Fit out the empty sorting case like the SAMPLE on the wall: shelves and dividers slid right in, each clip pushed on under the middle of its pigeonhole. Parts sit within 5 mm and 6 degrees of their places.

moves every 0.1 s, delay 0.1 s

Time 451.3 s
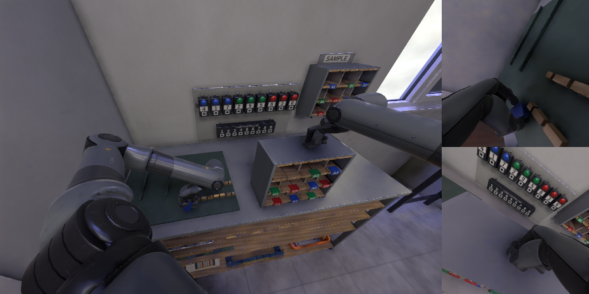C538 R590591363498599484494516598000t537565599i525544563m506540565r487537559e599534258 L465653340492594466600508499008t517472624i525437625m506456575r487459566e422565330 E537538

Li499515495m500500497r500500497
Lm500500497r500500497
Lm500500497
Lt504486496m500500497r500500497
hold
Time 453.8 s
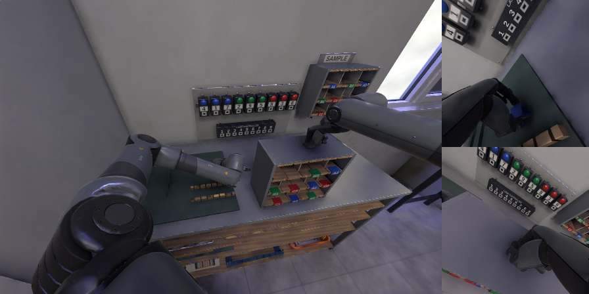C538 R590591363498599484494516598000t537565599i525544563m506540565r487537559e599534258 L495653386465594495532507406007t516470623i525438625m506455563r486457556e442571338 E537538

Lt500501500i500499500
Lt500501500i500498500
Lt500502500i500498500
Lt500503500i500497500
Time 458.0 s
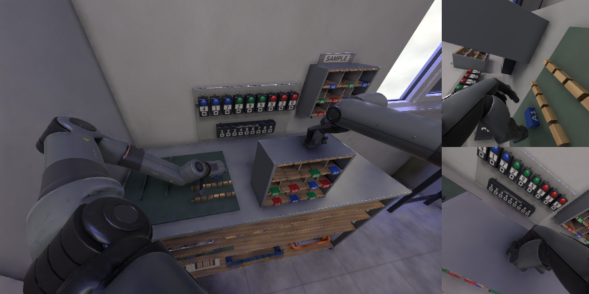C538 R590591363498599484494516598000t537565599i525545563m506540565r487537559e599534258 L496643381492581558405512470033t517488624i527420625m506456575r487460567e413550323 E537538

hold
hold
Ri500499500 L502506505499501500500
L502510506499502500500
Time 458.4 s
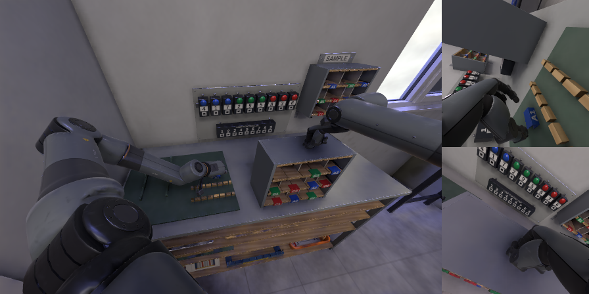C538 R590591363498599484494516598000t537565599i525545563m506540565r487537559e599534258 L496644381492581558405511472033t517488624i527420625m506456575r487460567e413550323 E537538

L502514508499503500500e504504504
L501517509499503500500e504509504
L501518510e503511504
L501518509
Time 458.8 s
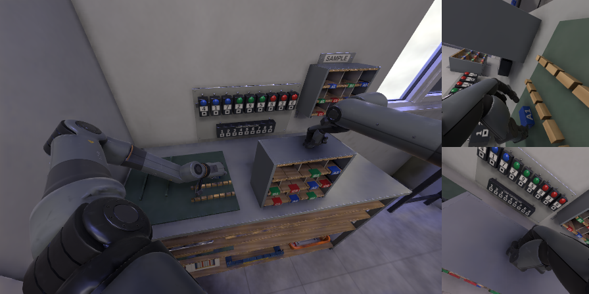C538 R590591363498599484494516598000t537565599i525545563m506540565r487537559e599534258 L496649383495581558404512475033t517488624i527420625m506456575r487460567e414553324 E537538

L502514509
L502511507
hold
hold
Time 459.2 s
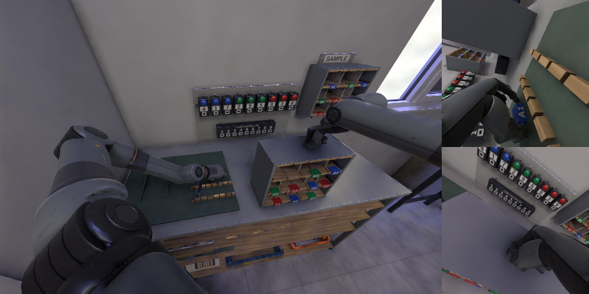C538 R590591363498599484494516599000t537565599i525545563m506540565r487537559e599534258 L496653385495581558404512475033t517488624i527420625m506456575r487460567e416557326 E537538

Lt500496500i500503500
Lt500493500i499505500
Li499505500
Lt500495500i499506500
Lt500496500i499507500
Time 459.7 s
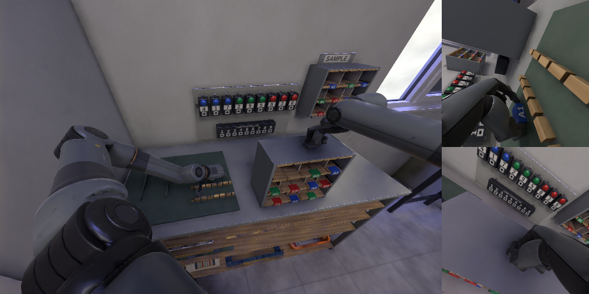C538 R590591363498599484494516599000t537565599i525545563m506540565r487537559e599534258 L496653385495581558404512475026t517482624i526424625m506456575r487460567e416557326 E537538

Lt500496500i499507500
Lt500500499i500503500
Lt501496499i500505498m500500499r500500499
Lt501491498i499508497m500500497r500500497
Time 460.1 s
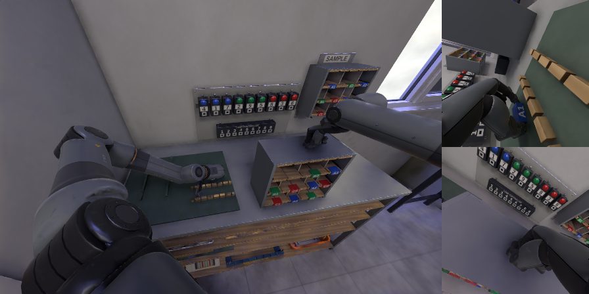C538 R590591363498599484494516599000t537565599i525545563m506540565r487537559e599534258 L496653385495581558404512475021t516480624i526430626m506456575r487460567e416557326 E537538

hold
Lt501491499m500500497r500500497
Li499507499m500500497r500500497
Lm500500497r500500497
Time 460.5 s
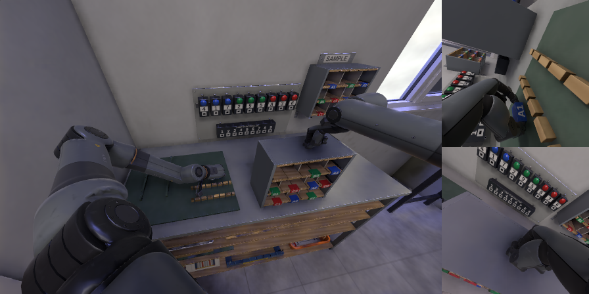C538 R590591363498599484494516599000t537565599i525545563m506540565r487537559e599534258 L496653385495581558404512475018t516478623i525432624m506456572r487460564e416557326 E537538

Lt501492499m500500497r500500497
Lm500500497r500500497
L502502504
L502496504m500500497r500499497
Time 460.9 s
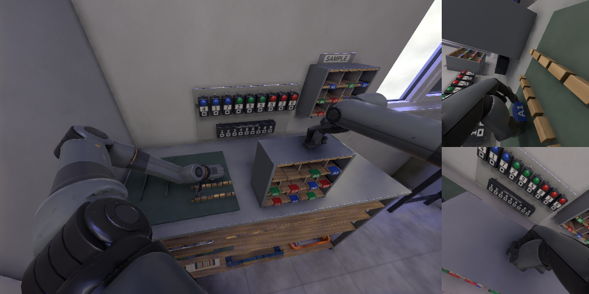C538 R590591363498599484494516599000t537565599i525545563m506540565r487537559e599534258 L496653385495581558404512475018t516478623i525432625m506456568r487459560e416557326 E537538

L505488502500499500500
Rt500486515 L518483492501496499500m500500497
L529483481501493499500m500499498r500499499
L532486467502494500500t501491498i499508498
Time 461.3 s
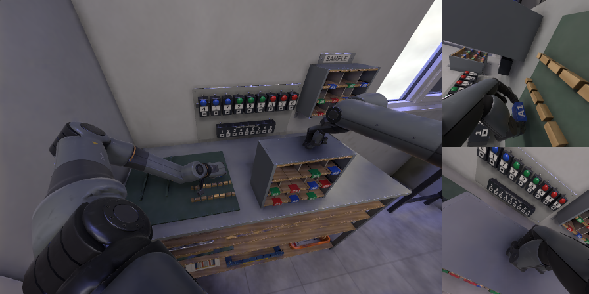C538 R590591363498599484494516598000t537565599i525545563m506540565r487537559e599534258 L500647382494581559405513471018t516478623i525432625m506456565r487458557e417554326 E537538

L531490455503497501500t501490498i499509498
L530490449504499501500t502489498i499510498r500499500e509509507
L529489448504501501500i499511497e512513508
Rt499485515 L530487450503501501500t502488498i499512497e514518509
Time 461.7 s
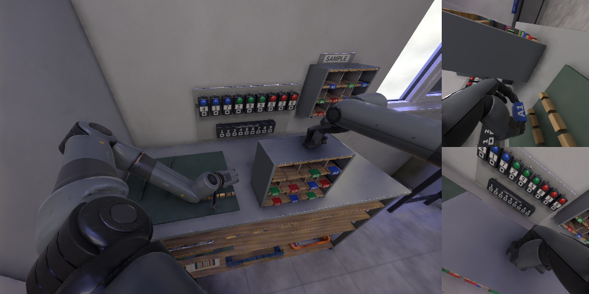C538 R590591363498599484494516599000t537565600i525545563m506540565r487537559e599534258 L511641364491578562406514468017t516477623i525432625m506455564r486458556e419556328 E537538

L531487452503501501500t502489498i499510497e521524511
L535485455t502488498i499511497e528526514
L539482459502501501500t502493499i500506499e538529515
L544479466t502494499i500504499e547528515
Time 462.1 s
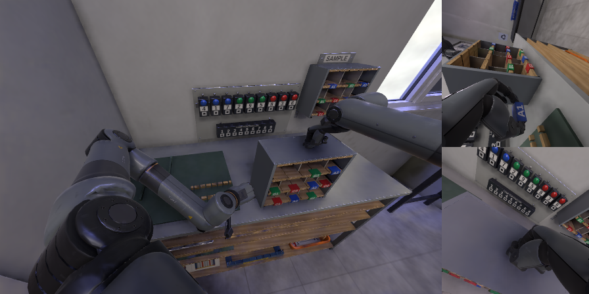C538 R590591363498599484494516599000t537565600i525545563m506540565r487537559e599534258 L524634341491575565406515470017t516477623i525433624m506455564r486457557e428565333 E537538

L549477475t502495499e554523513
L553475487499500501500m500500501r500501501e557515510
L556474497498500501500e554506508
L557473504497500501500e551500505
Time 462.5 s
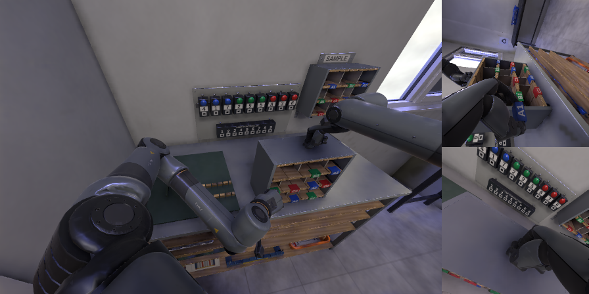C538 R590591363498599484494516599000t537565600i525545563m506540565r487537559e599534258 L544623328491574567405514471018t517478623i525432624m506455564r486457557e450575339 E537538

L555474509496500500500t501493499i500506499e545493503
L542480519497501500500t501492499i500507499
Rt500484514 L526488527498501500500t501490498i500508498m500500499r500499499
Ri500500501 L512496526t501489498i499510498
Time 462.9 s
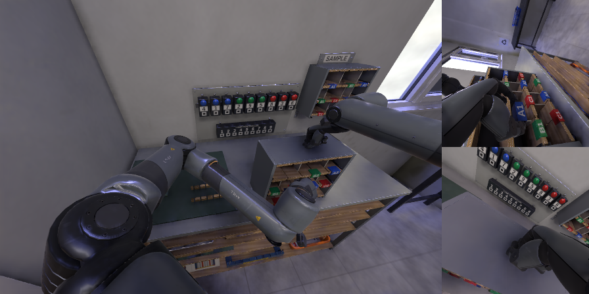C538 R589591363498599484494516599000t537565600i525545563m506540565r487537559e598534258 L566611332490577564405511471018t517478623i525432625m506455565r487458557e469572340 E537538

Ri500500501 L503500520t501491498i499509498
Ri500500501 L501502513t501493499i499507499
Ri500499500 Lt501495499i500505499
Rt500485515 Lm500500501r500501501
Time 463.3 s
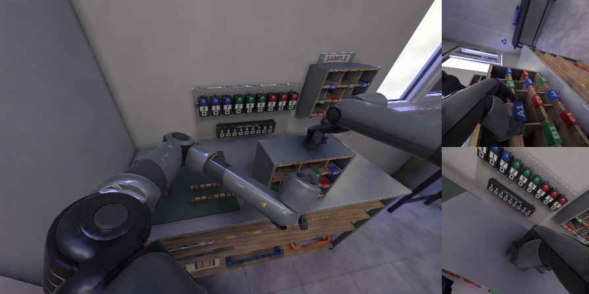C538 R590591363498599484494516598000t537565599i525545563m506540565r487537559e599534258 L568609337490577563405511471017t516477623i525432625m506455564r486457557e468571341 E537538

hold
hold
L501505505499498500500
L499506506499497501500
L500505508499497501500
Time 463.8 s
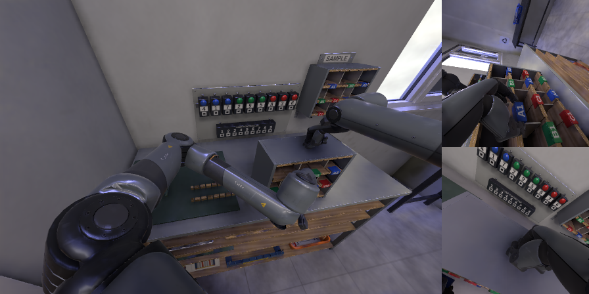C538 R590591363498599484494516598000t537565599i525545563m506540565r487537559e599534258 L567610338489577563405512470018t516478623i525432625m506455565r487458557e468571341 E537538

L500504510
L500504511
L501503511
Rt499486515 L502503510
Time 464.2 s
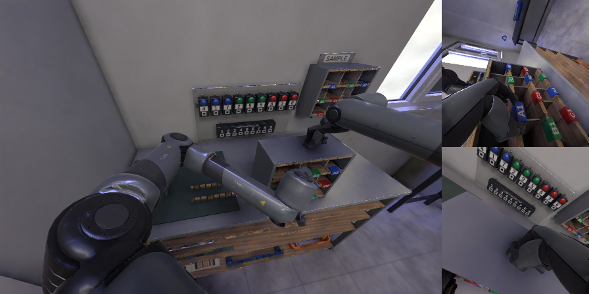C538 R590591363498599484494516598000t537565599i525545563m506540565r487537559e599534258 L566610341488577562406511468017t516478623i525433625m506455565r487458557e467571341 E537538

L501503510
Lt501493499i500505499
L501503508500499501500t501492499i500506499
Lt501491498i500508498m500500499r500499499
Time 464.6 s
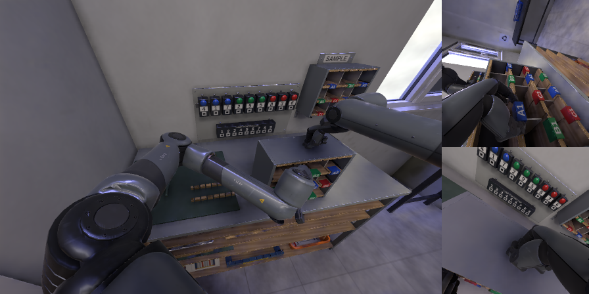C538 R590591363498599484494516598000t537565599i525545563m506540565r487537559e599534259 L566610342488577562406511468016t517477623i525433624m506455565r487458557e466571341 E537538

Rt500485515 Lt500489498i499509498
L502503505t500488498i499510497
hold
L503503505499500500500t501488498i499511497
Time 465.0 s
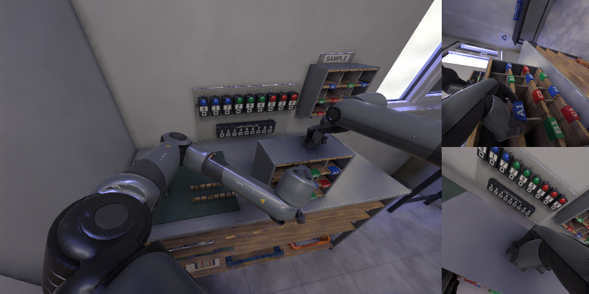C538 R590591363498599484494516598000t537565599i525545563m506540565r487537559e599534259 L566610342487577562406511467015t516476623i525434624m506455564r486457557e466571341 E537538

Rt499484515
L502503504
hold
hold
hold
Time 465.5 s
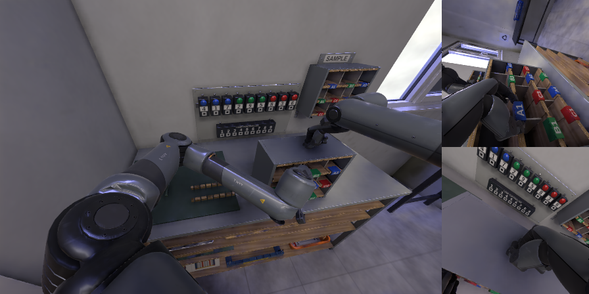C538 R590591363498599484494516599000t537565599i525545563m506540565r487537559e599534258 L566610341488577562406511467015t516476623i525434624m506455564r486457557e466571341 E537538

Rt500485515
Lt501495499i500505499
Lt500501500i500500501
Li500499500
Lt500501500i500498500
Lt500502500i500498500
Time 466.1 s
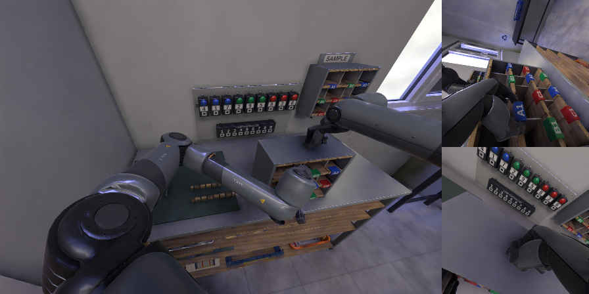C538 R590591363498599484494516599000t537565599i525545563m506540565r487537559e599534258 L566610341488577562406511467017t516478623i525433625m506455564r486457557e466571341 E537538

Lt500503500i500497500
Lt500510500i501489500m500501504r500502504
Lt500508500i501487500m500502507r500501505
Lt501506500i501489500m500502508r500501505
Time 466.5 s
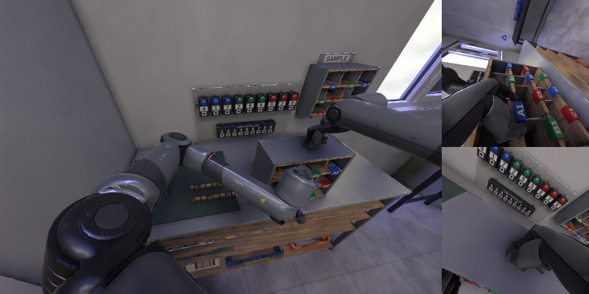C538 R590591363498599484494516599000t537565599i525545563m506540565r487537559e599534258 L566610341488578562406511467029t516485623i526424624m506456567r487458560e466571341 E537538

Li501492500m500500506r500501506
Lm500499504
Lm500499503r500501504
L503503504i500498501
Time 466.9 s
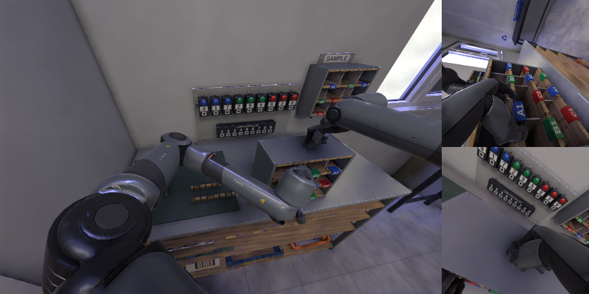C538 R590591363498599484494516599000t537565599i525545563m506540565r487537559e599534258 L566610341488578562406511468034t517487623i527418624m506456573r487459565e466571341 E537538

L503504503i500499501
L504504498i500500501
L505504492i500502500
L506503490502499500500i500503500
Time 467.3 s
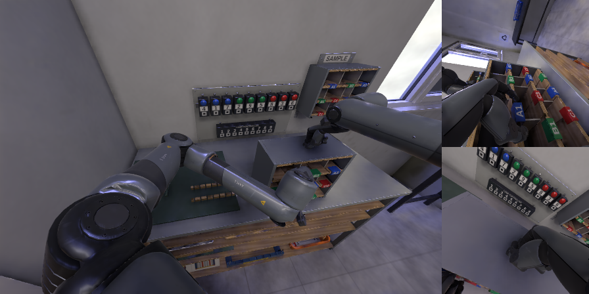C538 R590591363498599484494516598000t537565599i525545563m506540565r487537559e599534258 L566610340488577562406511467034t517487623i527417625m506456575r487460566e467572341 E537538

L506503491505497499500i500503500
L506503494508496498500
L507503498511495497500
L506503500511495498500
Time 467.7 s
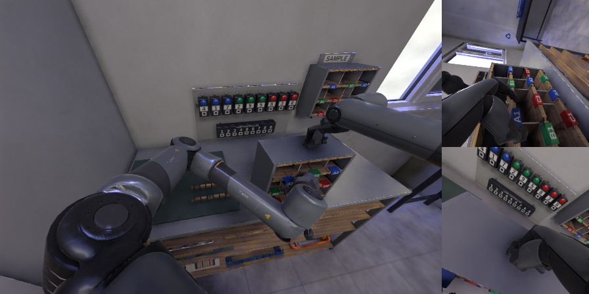C538 R590591363498599484494516599000t537565599i525545563m506540565r487537559e599534258 L568610335487571569408517465033t517487623i527420625m506456575r487460566e473574339 E537538

L505503500508496498500
L504502502504498499500
hold
hold
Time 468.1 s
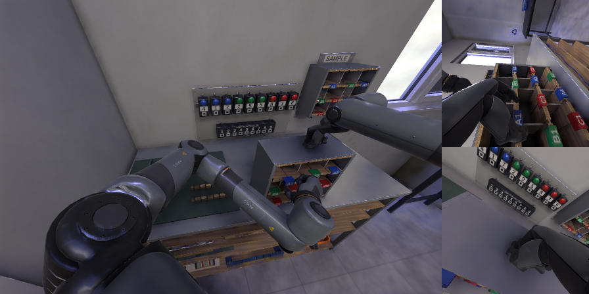C538 R590591363498599484494516598000t537565599i525545563m506540565r487537559e599534258 L569610334485564575410523462033t517487623i527420625m506456575r487460566e478576338 E537538

Lt500497501i500504500
Lt500495501i500505500
Lt500496500i500505499
Lt500496500i500506500
Rt499485515 Lt500496500i500506500
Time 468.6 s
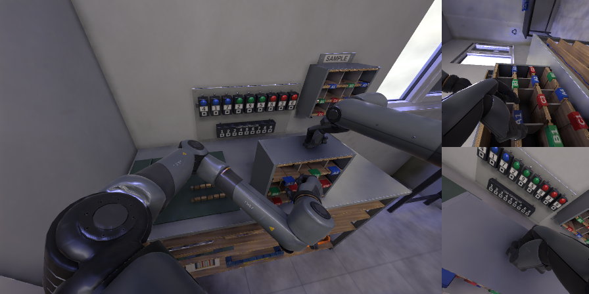C538 R590591363498599484494516599000t537565599i525545563m506540565r487537559e599534258 L569610334485564575410523462027t517484624i526424625m506456575r487460566e478576338 E537538

Lt500496500
Lt500496500i500506500
Lt500495500i500506500
Li500506500
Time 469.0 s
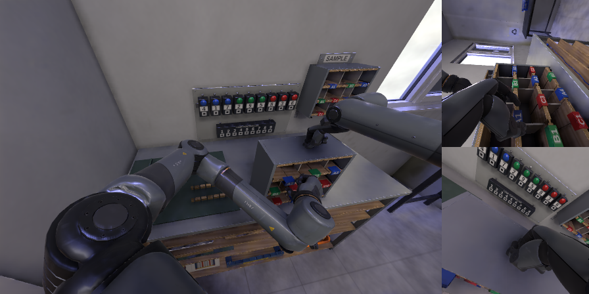C538 R590591363498599484494516599000t537565599i525545563m506540565r487537559e599534258 L569610334485564575410523462019t517479624i526431625m506456575r487460566e478576338 E537538

Lt500495500i500506500
Lt500495500i500506500
Lt500495500i500506500
Lt500495500i500506500
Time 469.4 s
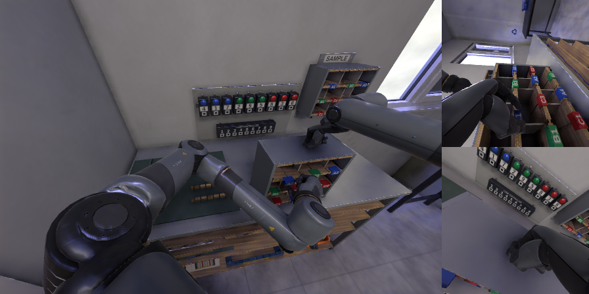C538 R590591363498599484494516599000t537565599i525545563m506540565r487537559e599534258 L569610334485564575410523462010t517474624i525438625m506456575r487460566e478576338 E537538

Lt500495500
Lt500495500
Lt500494500
L502503505t500497499i500502499
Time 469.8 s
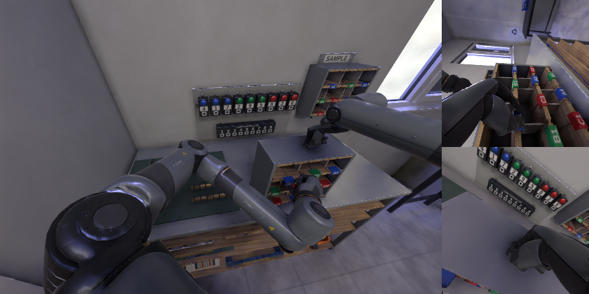C538 R590591363498599484494516599000t537565599i525545563m506540565r487537559e599534258 L569610334485564575410523462002t517468624i524444625m506456575r487460566e478576338 E537538

L502503507t500497500i500500499
L502503509i500499500
L501503512
Rt500486515 L500503514
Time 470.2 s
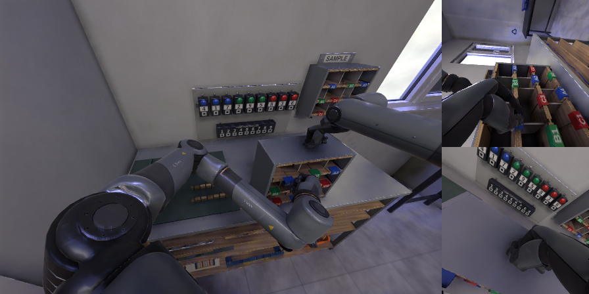C538 R590591363498599484494516599000t537565599i525545563m506540565r487537559e599534258 L568610336485564575410523462000t517464624i524444625m506456575r487460566e477576338 E537538

L500503517e494494503
Rt500485515 L499503520t498499499
Ri500500501 L498503522
Ri500500501 L498503523t496499499i500496501
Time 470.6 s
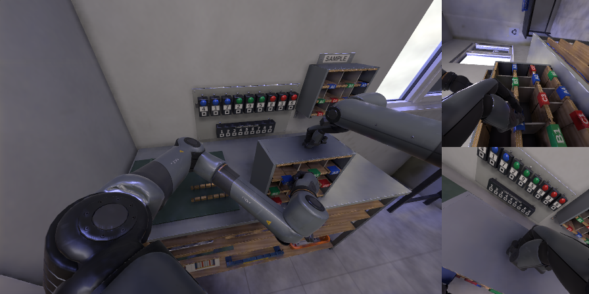C538 R589591363498599484494516599000t537566599i525545563m506540565r487537559e598534259 L568610338486565575410523463000t519464624i524447624m506456575r487460566e475575339 E537538

Rt499484515i500499500 L499503522i501495502
Rt499483516i500499500 L499504518t495500500
L499504515i500494502
R503526499 Li501493502
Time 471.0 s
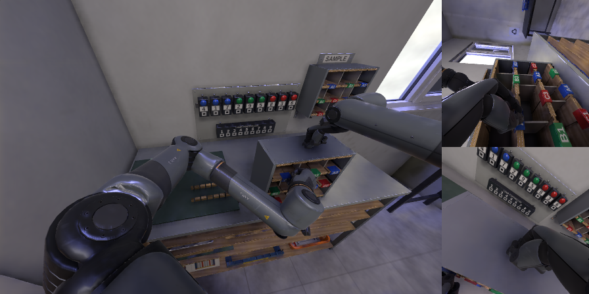C538 R589591363498599484494516599000t537566599i525545563m506540565r487537559e598535259 L568610341486565575410523463000t519463623i524447624m506456575r487460566e473574340 E537538

Rt499482516 Lt494500500i501492502
Ri500499500 Li501492502
Ri500499500 Lt493501500i501491502
R502522499t499481516i500500501 L500504510
R502517500i500500501 L502503503t492501500i501491502
R502508500i500500501 L505500493t493502500
R502499499i500499500 L509495483502500500500t495506500i500494500
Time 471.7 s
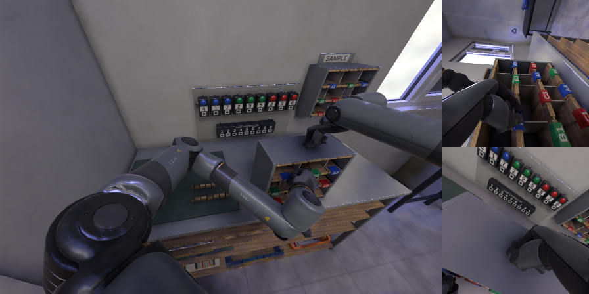C538 R589591363498598483494517598000t537565600i525546563m506540565r487537559e598534258 L568610340485565575410523462000t516462623i525440625m506456575r487460566e474574339 E537538

R501491497 L514487476504500501500t501511500i500495499e527498494
R502484494t500486511i500498501 L518479475505500501500t505515500i501491499e531492494
R502477490i500498501 L521474479506500501500t505517500i501488499e531491493
R499472487t501510492 L521472484507500502500t503518500i501484500
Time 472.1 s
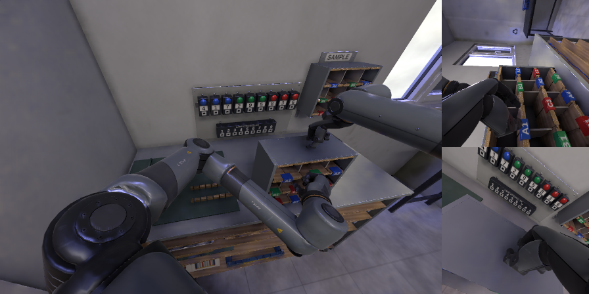C538 R589585360499598479494521598000t536548615i525544564m506540565r487537559e597530256 L574603329484560578410524464015t515475623i526431625m506456575r487460566e487573334 E537538

R496474482t501515488i500499500 L519472488507500502500t501518500i501483500
R496477481t501515488 L516474489506500501500t500516500i501485500
R497483483i500499500e507486485 L513480491505500500500i501490500
R499489488 L509488494503500500500
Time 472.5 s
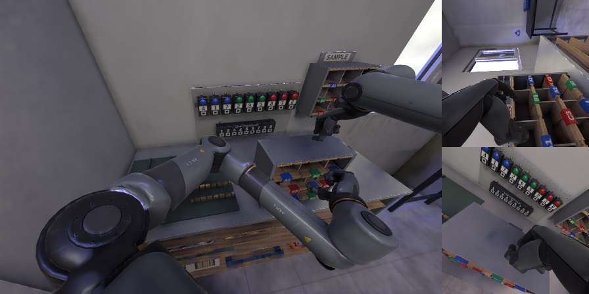C538 R589575354500598479494521598000t537560605i525543564m506540565r487537559e601525250 L581592325483552583410525466042t516494624i527413625m506456575r487460566e496569331 E537538

R499495495t500503498 L504495498
Lt501501500
hold
hold
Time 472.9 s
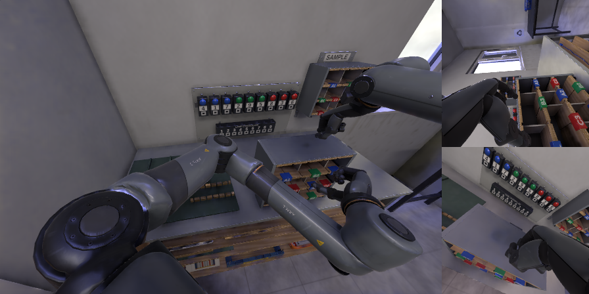C538 R588572351500598479494521598000t537562604i525543564m506540565r487537559e602522248 L583588323483550585410526466050t517499623i528408625m506456575r487460566e499568330 E537538

hold
L500500499
L499499499
R500501500 L499499498
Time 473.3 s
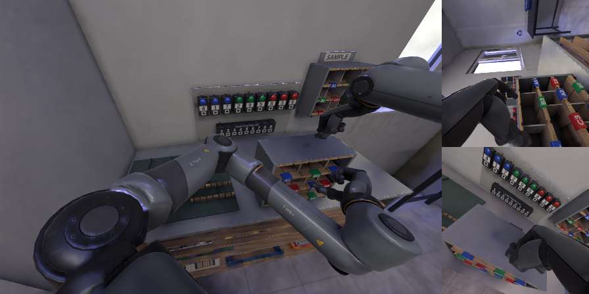C538 R588572351500598479494521598000t537562604i525543564m506540565r487537559e602522248 L583588323483550585410526466050t517499623i528408625m506456575r487460566e499568330 E537538

L498498497
hold
hold
hold
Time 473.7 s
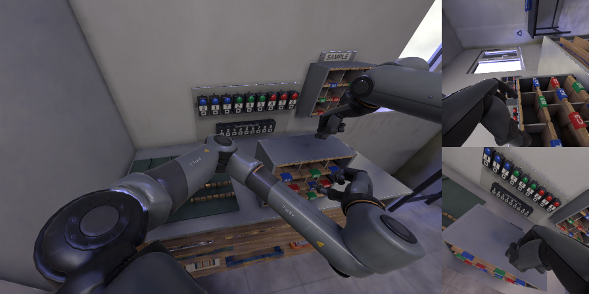C538 R588572351500598479494521598000t537562604i525543564m506540565r487537559e602523248 L583587322483550585410526466050t517499623i528408625m506456575r487460566e499568330 E537538

hold
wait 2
R500500499 L500500499
hold
hold
